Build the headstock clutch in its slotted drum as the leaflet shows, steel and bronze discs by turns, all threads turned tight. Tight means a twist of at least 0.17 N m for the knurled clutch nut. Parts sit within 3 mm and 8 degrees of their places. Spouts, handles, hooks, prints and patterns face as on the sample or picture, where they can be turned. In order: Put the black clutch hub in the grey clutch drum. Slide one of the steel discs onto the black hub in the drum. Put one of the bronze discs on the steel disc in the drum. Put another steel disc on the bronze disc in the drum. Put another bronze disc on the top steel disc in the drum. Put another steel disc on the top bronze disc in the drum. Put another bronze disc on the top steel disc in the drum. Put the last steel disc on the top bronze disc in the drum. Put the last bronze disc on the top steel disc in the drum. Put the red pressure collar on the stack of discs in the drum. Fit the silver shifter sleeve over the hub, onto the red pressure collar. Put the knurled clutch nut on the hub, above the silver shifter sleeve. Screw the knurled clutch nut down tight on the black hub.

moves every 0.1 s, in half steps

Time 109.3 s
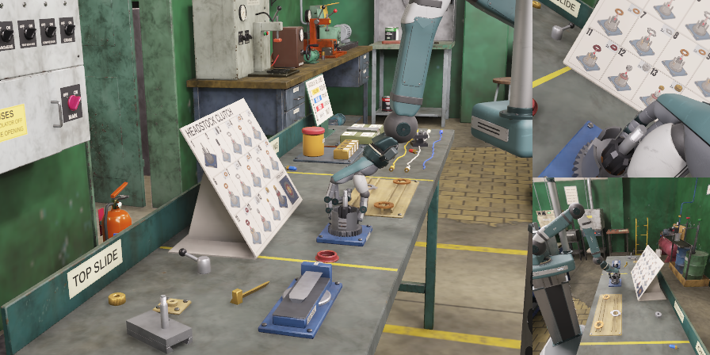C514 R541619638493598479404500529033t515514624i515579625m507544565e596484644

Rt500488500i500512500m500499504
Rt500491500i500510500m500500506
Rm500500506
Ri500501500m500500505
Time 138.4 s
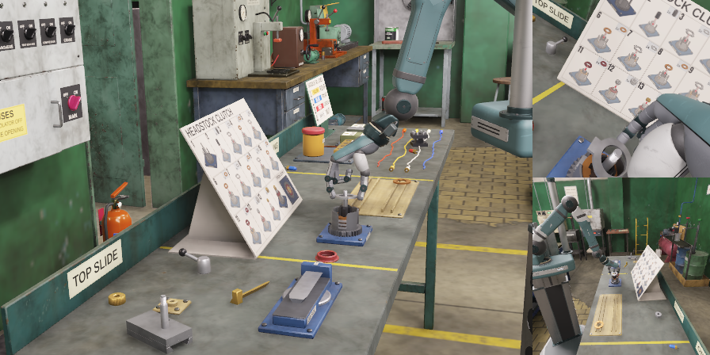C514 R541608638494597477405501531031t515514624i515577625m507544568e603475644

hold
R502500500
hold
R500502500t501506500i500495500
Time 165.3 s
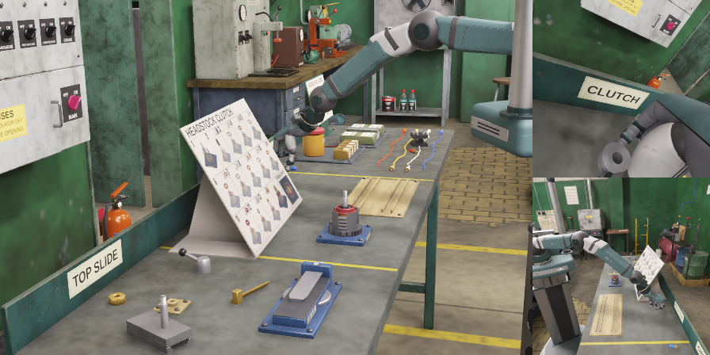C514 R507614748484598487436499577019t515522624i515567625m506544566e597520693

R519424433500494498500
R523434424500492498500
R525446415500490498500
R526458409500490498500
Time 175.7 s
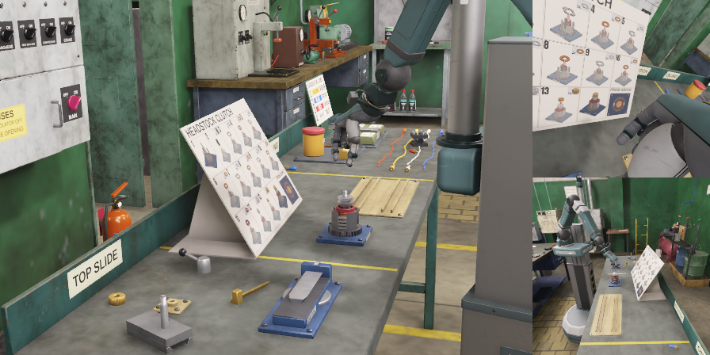C514 R537588646482598491456500590028t515517624i515577625m506544574e598466588

B499501579
B499501581
B499501583
R500498498 B499501583
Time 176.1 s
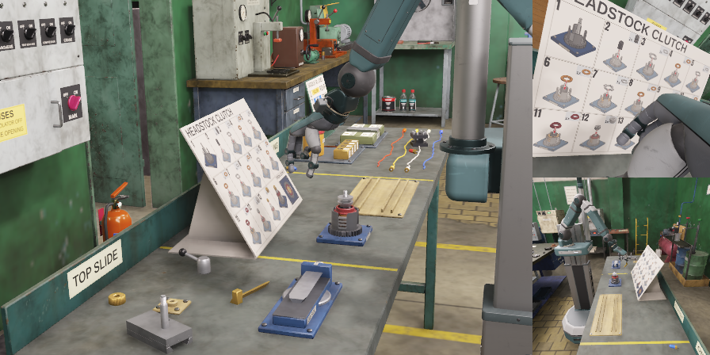C514 R512588621485598486435501576028t515517624i515577625m506544574e586466580

B499502582
B499502582
B499502580
B499502578
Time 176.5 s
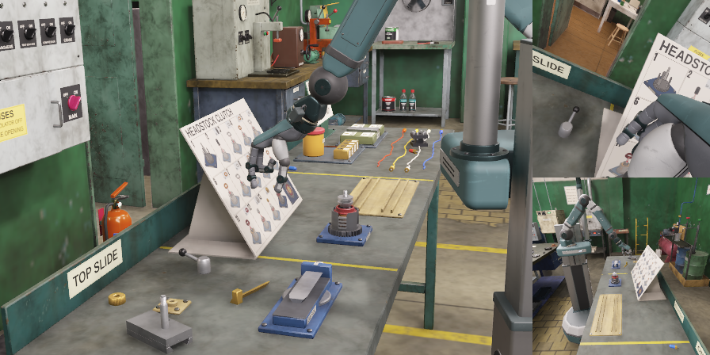C514 R494588590489598483418501558028t515517624i515577625m506544574e576466569

B499502575
B499502571
B499502568
B499502563
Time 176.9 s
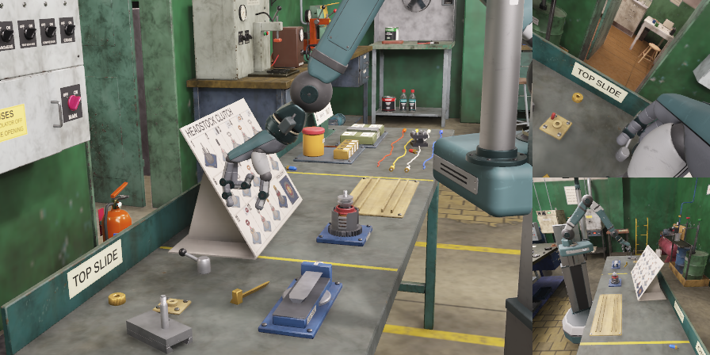C514 R485588561492598481408500539028t515517624i515577625m506544574e569466558

B499502557
R500500502 B499502552
B500502546
B500502540
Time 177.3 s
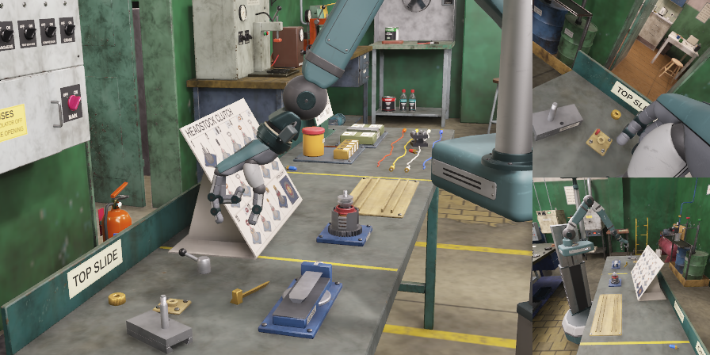C514 R482588539495598480403500524028t515517624i515577625m506544574e566466548

B499502532
R502500502 B499502525
B500502519
B500502512
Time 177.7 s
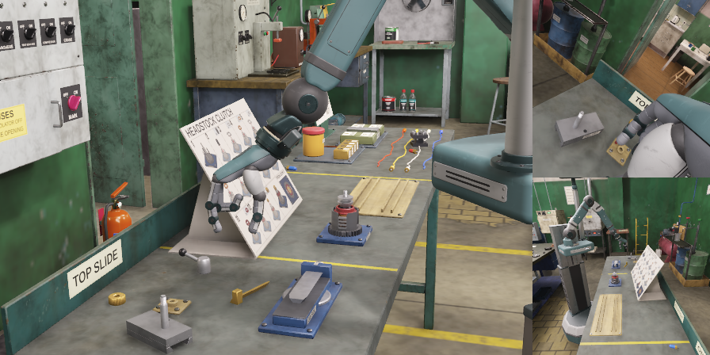C514 R483588529497598480402500517028t515517624i515577625m506544574e565466543

R498500502
hold
hold
R480512510500502500500 B500500500
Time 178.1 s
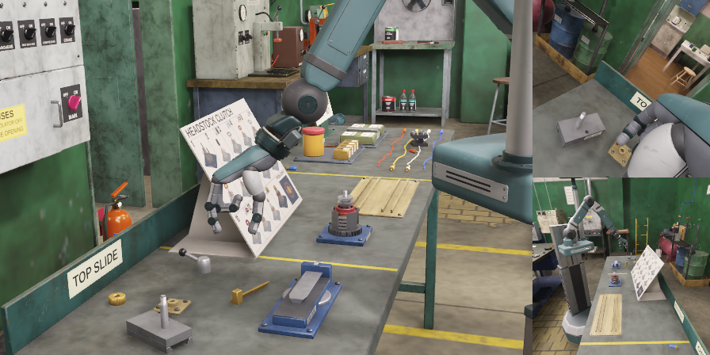C514 R482588529497598480401500517028t515517624i515577625m506544574e565466543

R457524519500504500500
R437534529500506500500
R424538536500508502500
R419534543500510502500
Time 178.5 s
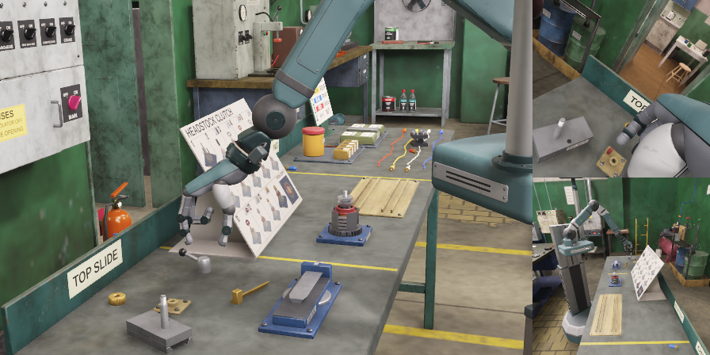C514 R468596535496598480402500522028t515517624i515577625m506544574e556475545

R417532546500510500500
R415536544500508502500
R417542542500508502500
R420548539500506502500
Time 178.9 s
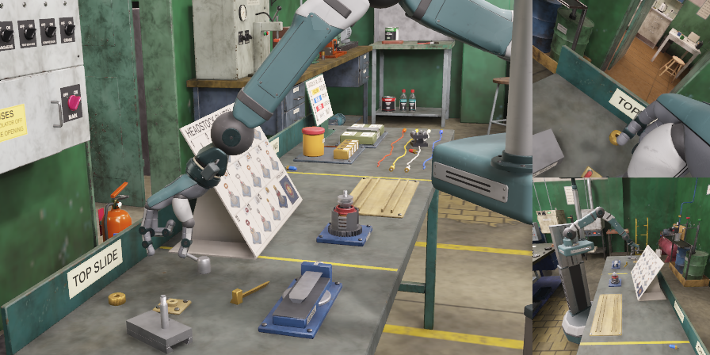C514 R451603543495598480404501527028t515517624i515577625m506544574e545490549

R421552535500506502500
R423550534500506502500
R427548531500504502500
R442540526500504502500
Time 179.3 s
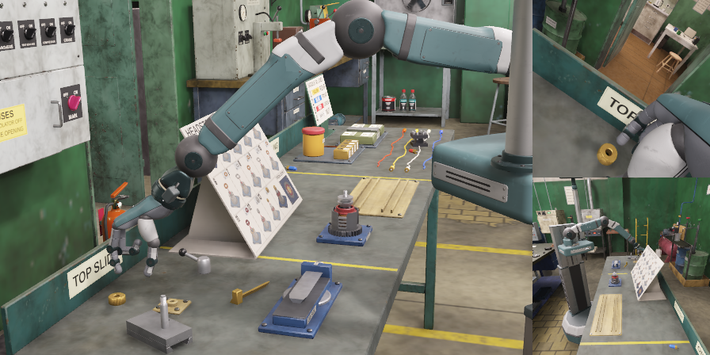C514 R433615551495598480405501531028t515517624i515577625m506544574e537511552

R459528519
R478512511
hold
R500500502
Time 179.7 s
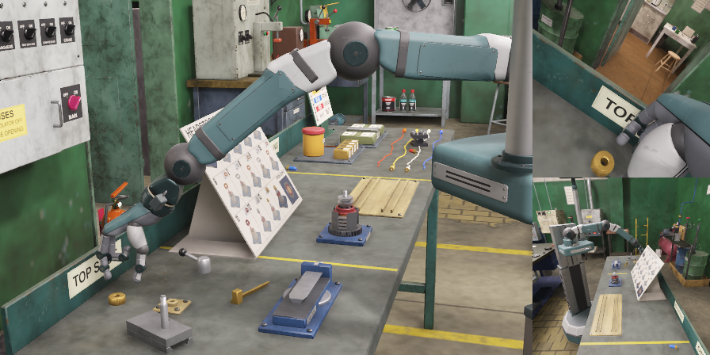C514 R429618553494598480405500532028t515517624i515577625m506544574e535520553

hold
hold
R498504502496506503500
R495510503491512504500
R493516504487518505500
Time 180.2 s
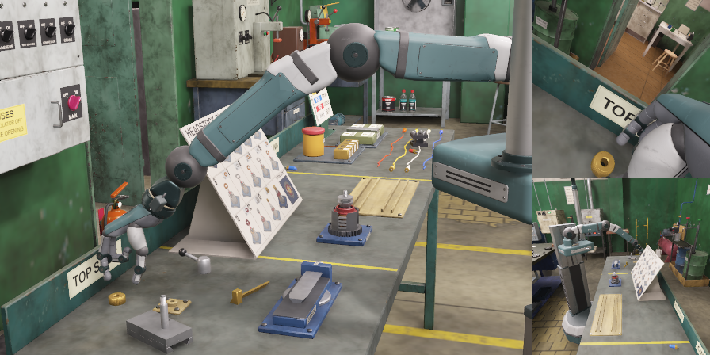C514 R428619553491597478407500536028t515517624i515577625m506544574e535521553

R489520506483522508500
R491524506484520510500
R493526504487516507500
R496528503493510504500
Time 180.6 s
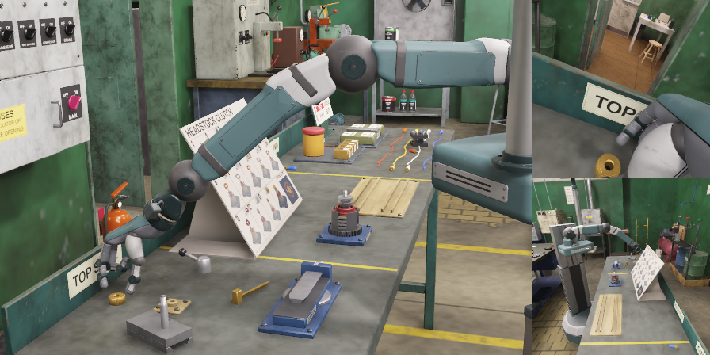C514 R426623553483594469412500548028t515517624i515577625m506544574e534526554

R498528502
R502518502
R500504500
R500500500
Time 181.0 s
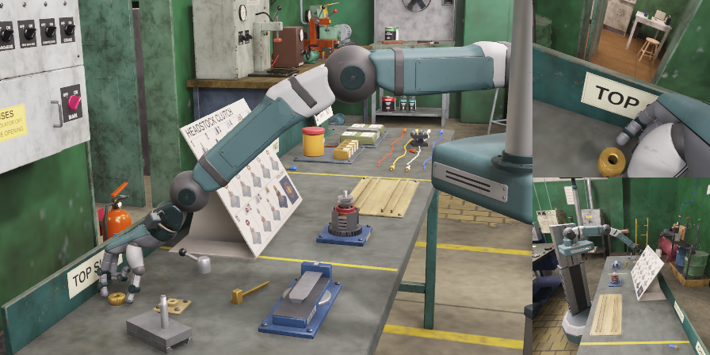C514 R425628554481593468414500551028t515517624i515577625m506544574e534530554

hold
Rt500505500i500495500
hold
Ri500495500
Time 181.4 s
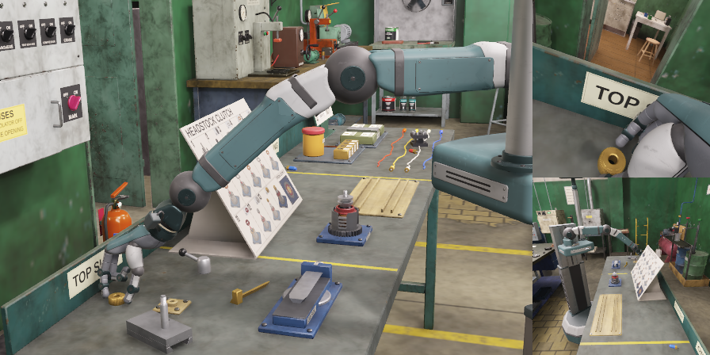C514 R425628554481593468414500551022t515521624i515573625m506544574e534530554

Rt500504500i500495500
Rt500504500i500495500
Rt500504500i500495500
Rt501499500i500495500
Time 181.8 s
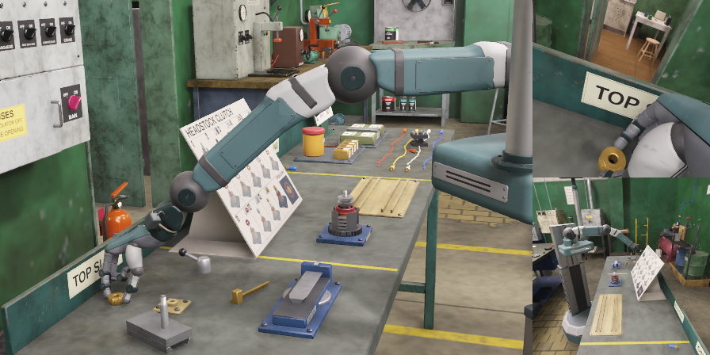C514 R425628554481593468414500551017t515524624i515568626m506544574e534530554

Ri500497500
Rt500504499i500496499
Rt500507499i500495498m500500497
hold
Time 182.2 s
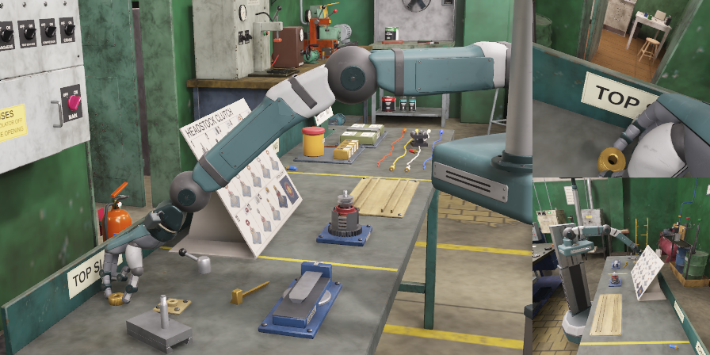C514 R425628554481593468414500551016t515524624i515566625m506544572e534530554

Ri501495499m500500497
Rm500500497
Rm500500497
Rm500500497
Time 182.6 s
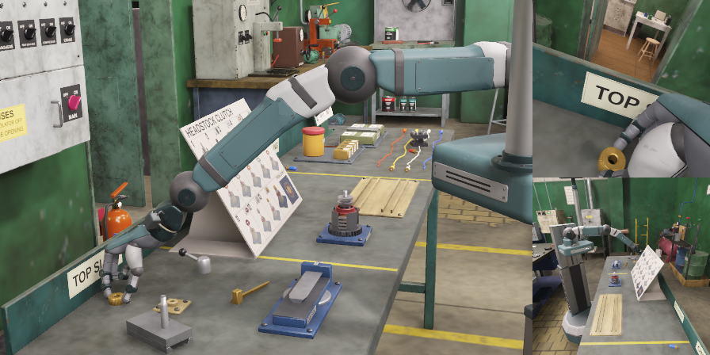C514 R425628554481593468414500551016t515524624i516566625m506544569e534530554

R502494500
R504470501
R511444504
R535428511500502500500
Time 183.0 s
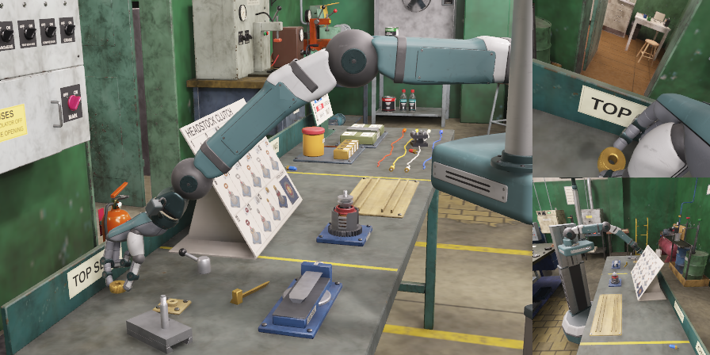C514 R427620554481593468414500551016t515524624i516566625m506544567e534523554

R560426516500504500500
R578430521500504500500
R587434527500506500500
R590442532500506498500
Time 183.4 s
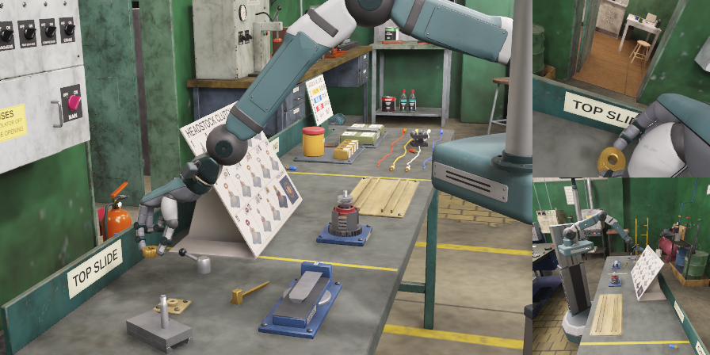C514 R442607559479592468416499554016t515524624i516566625m506544567e542498556

R592452540500508498500
R591464553500510498500
R588476560500512498500
R587486568500514498500
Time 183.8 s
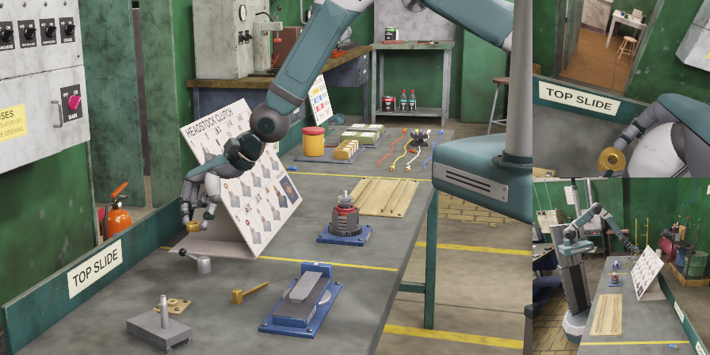C514 R464598571476593470421499561016t515524624i516566625m506544567e552482561

R587494574500516498500
R585498576500518498500
R583500577500518498500
R583500577500520500500
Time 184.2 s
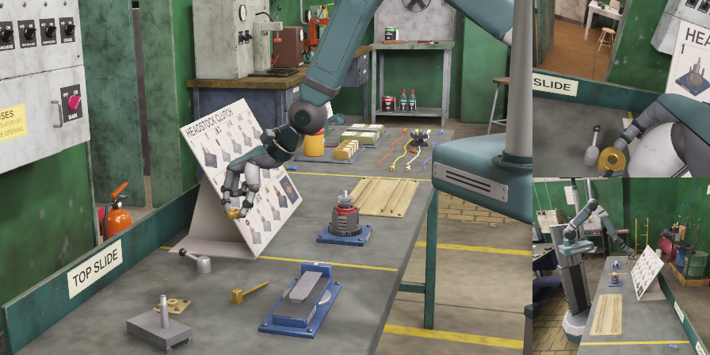C514 R482598587473593474430500572016t515524624i516566625m506544567e559475567

R583500577500520500500
R583500577500520498500
R584500579500522498500
R586500578500522500500
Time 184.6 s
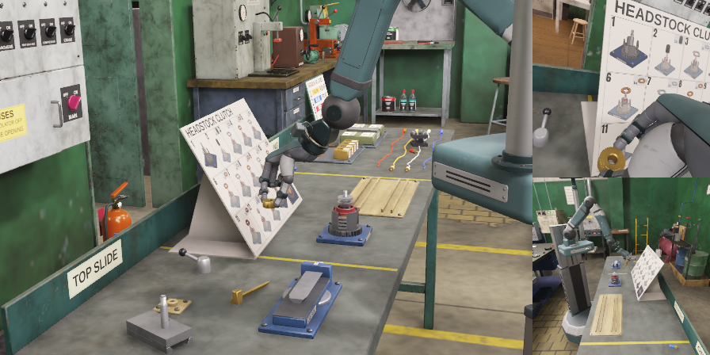C514 R498598601470593478441500581016t515524624i516566625m506544567e567471575

R585498576500524500500
R585498576500524500500t501506499i500495499m500500499
R586498578502524500500
R586500578502524498500
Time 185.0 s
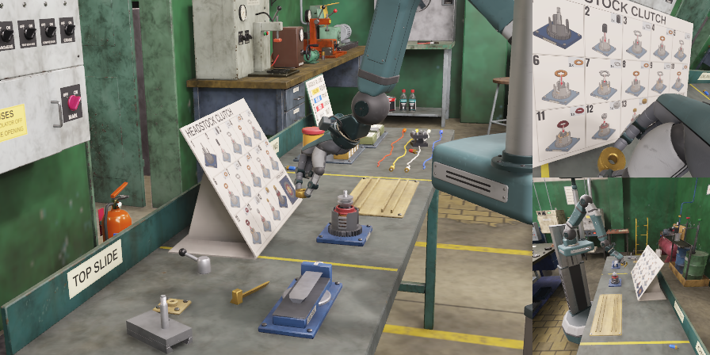C514 R518597620465593485459500591016t515524624i515567625m506544567e575468582

R587500576500526498500
R588500570500526500500
R587500566500524500500
R572500554500520500500
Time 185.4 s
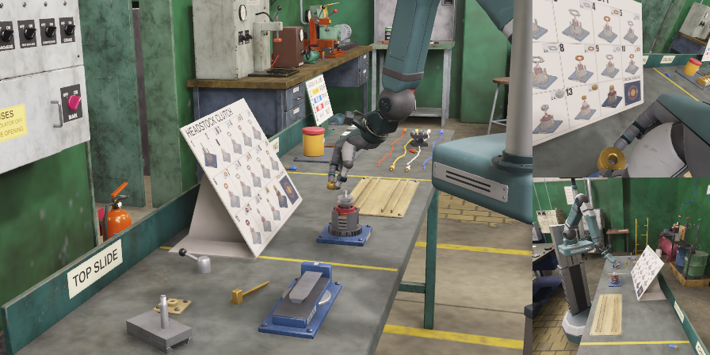C514 R536597634463593491477500597016t515525624i515567625m506544566e583467589

R553500540500514500500
R529500523500508498500
hold
R503500504502500500500
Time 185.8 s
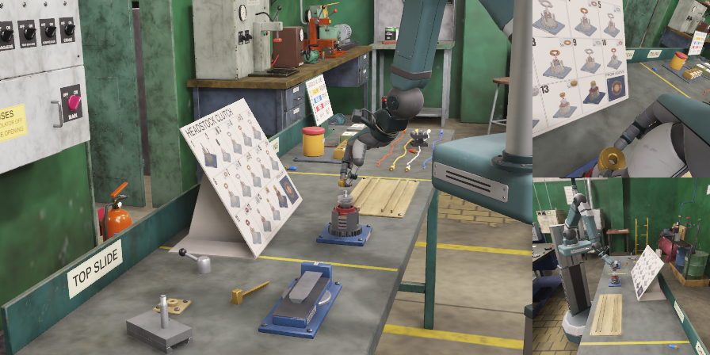C514 R541597638463593493482501598016t515525624i515567625m506544566e586467591

R502500502
hold
hold
R500510500
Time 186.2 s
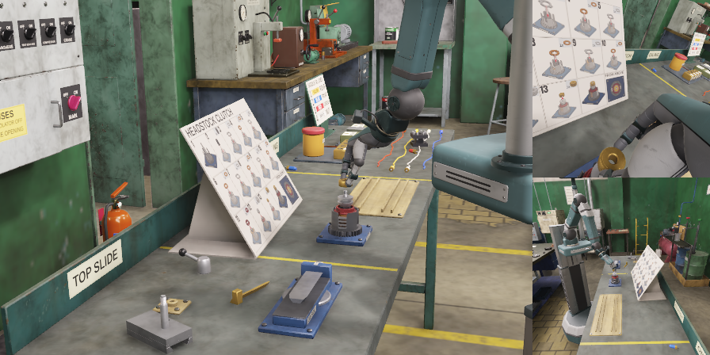C514 R541598638463593493481500598016t515525624i515567625m506544566e586467592

R500522500
R500524500
R500522500
R500512500
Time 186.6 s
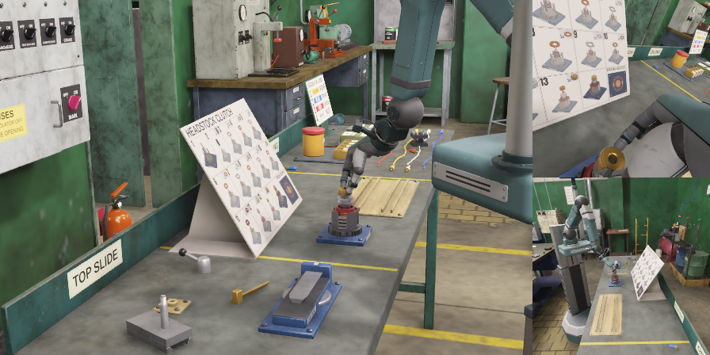C514 R541603638463593493481500598015t516525624i515567625m506544566e584470595

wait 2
Rt500504499i501496499
Rt500501500i500499500
Rt500499500i500501500
Rt500497500i500503500
Rt500495500i500505500
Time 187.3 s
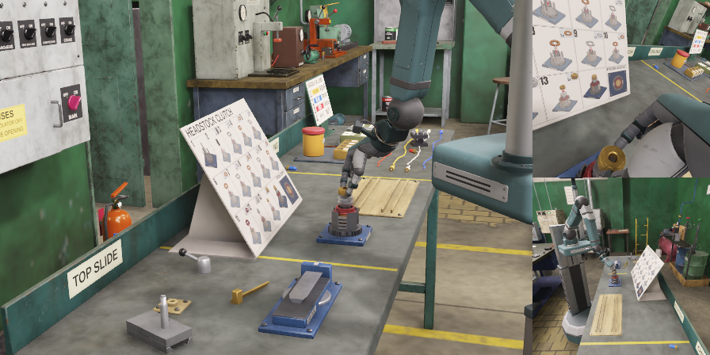C514 R541603638463593493481500598017t516524624i515569626m506544566e584471595

Rt500488500i500514500m500500502
R500500500t500491500i500511500m500500505
Ri500507500m500500506
Rm500500505
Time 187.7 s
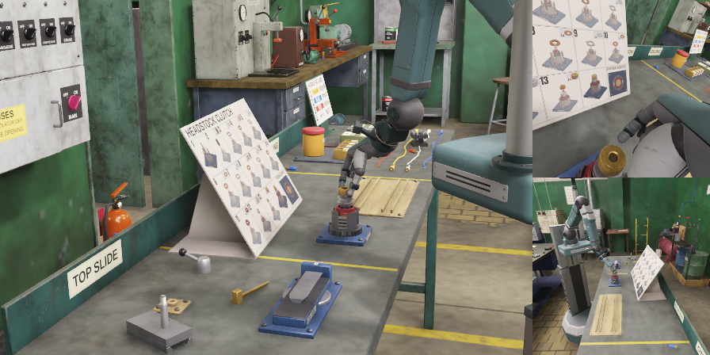C514 R541603638463593493481500598033t515514624i515581626m506544572e583471595

Rm500500503
R502500498
R503498485500498500500m500500501
R505498474
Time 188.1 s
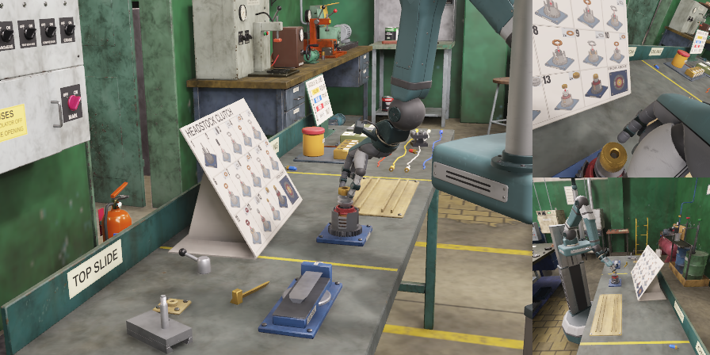C514 R542603636463593493481500598034t515513624i515581626m506544574e583471595

R516500476500498498500
R525500483501498496500
R527500480501498496500i500497499
R521500475501496496500i500494499
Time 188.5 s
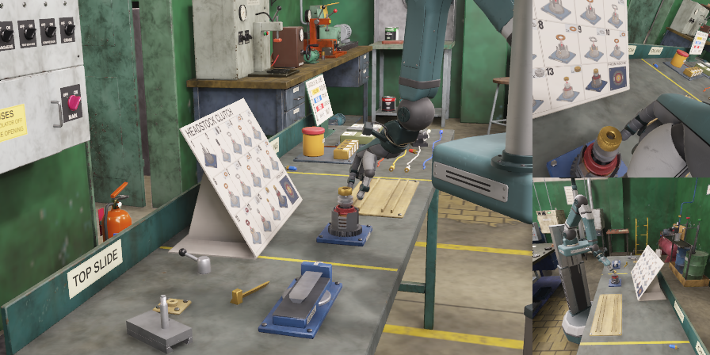C514 R547603632465594493479499598036t515513624i514585625m506544574e585469594

R510500471501492494500
R500502469501490494500i501493500
R487502474501488496500i502494500
R477500478501488496500i502496501
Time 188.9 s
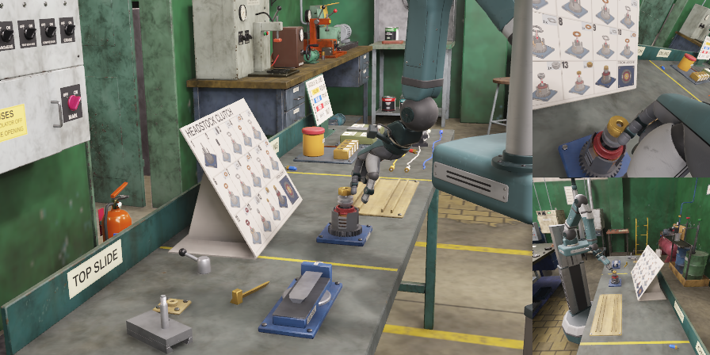C514 R546603626469595492472499596032t516513624i515577625m506544574e584468592

R471500488501488496500
R467500499501488496500i501501501
R468500513501490496500i500503500
R474500522501494496500i500505500
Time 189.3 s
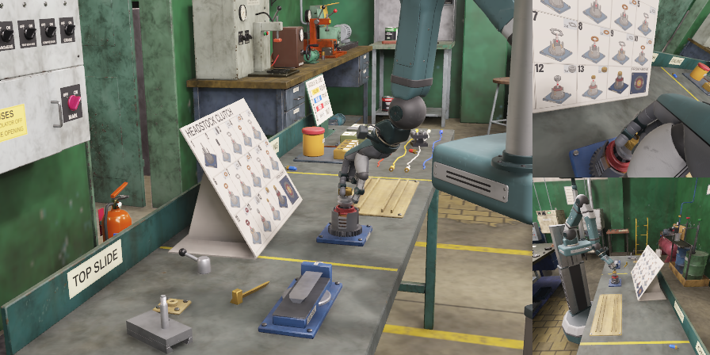C514 R540603627474596490464500593030t516513624i516573625m506544574e582468590

R486500530501498496500i499508500
R501502533501500496500i499509500
R514502530501502496500i498508500
R525500523501502496500i498506500
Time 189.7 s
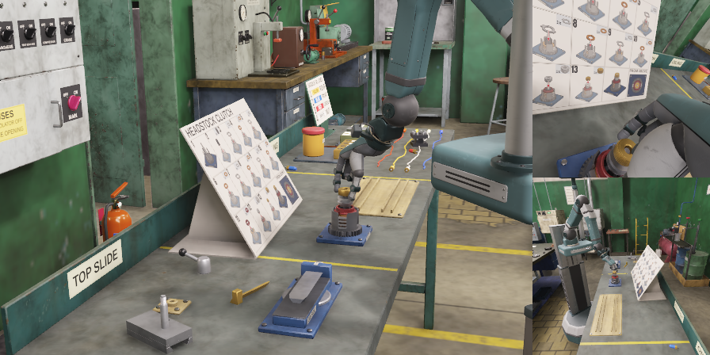C514 R540603633477597491464500593035t516513624i516584625m506544574e583469592

R533500512501502496500i498502500
R535500501501502496500i499499500
R531500492501500496500i499496500
R525500483501496496500i499494500
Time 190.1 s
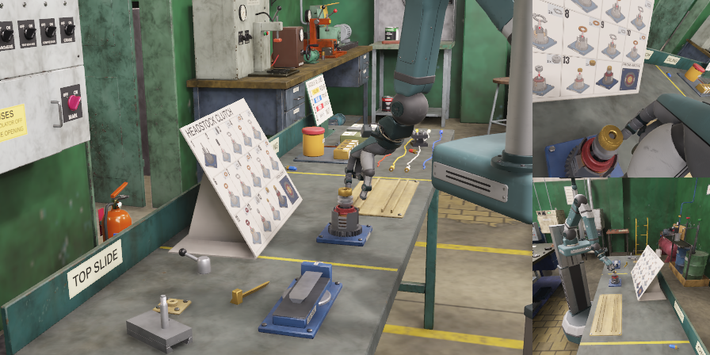C514 R546603633479597492464500593037t516513624i514587625m506544574e585468592

R518502476501492496500i500492500
R507500472501490496500i501491500
R492500473501488496500i502493500
R483500477501486496500i502495500
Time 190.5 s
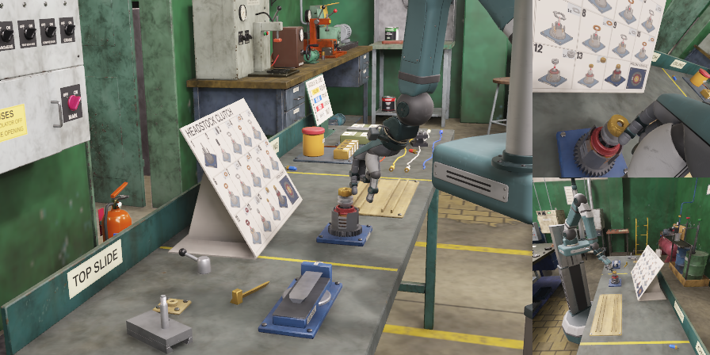C514 R548603627484598492457500590032t516513624i514577625m506544574e585467591

R474500483501486496500
R468502492504486497500i501501501
R467502507504488497500i501503501
R471500518501492496500i501504501
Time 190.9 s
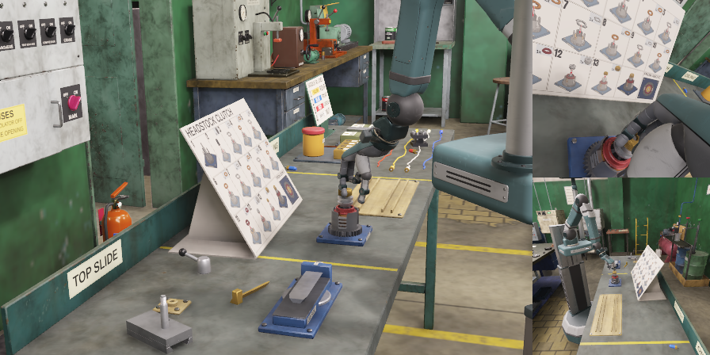C514 R542603627487599493449500586030t516513624i516574626m506544574e583467589

R481500526501496496500i500507500
R492500532501498496500i499508500
R506500531502500498500i499507500
R518500527502502498500i498505500
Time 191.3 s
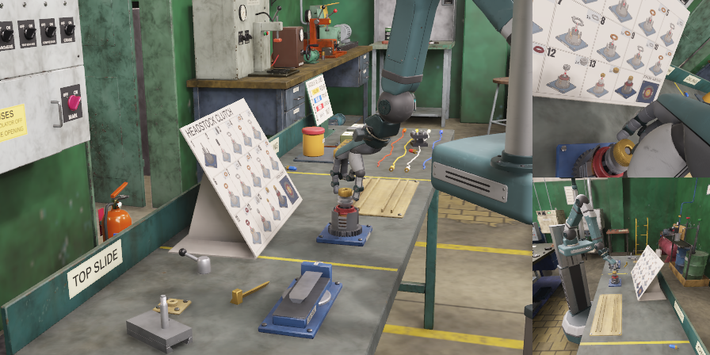C514 R541603633490599494448500585035t516513624i517583626m506544574e583468591

R518500517502502498500i498502499
Ri498499499
Ri498497499
Ri499496500
